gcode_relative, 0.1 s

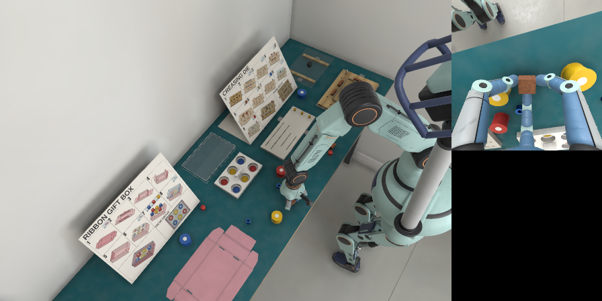R 316 295 31, 0 0 -100, 70 72 0, 29, tips 0 -24 146, 21 13 146, -17 10 145. Base. Camera 52 911 1443, 38 -39 -84, -80 -59 -8

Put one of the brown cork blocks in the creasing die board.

G91 G1 X1.3 Y-13.7 Z13.9 A0.0 B0.0 C-1.7 S13.8
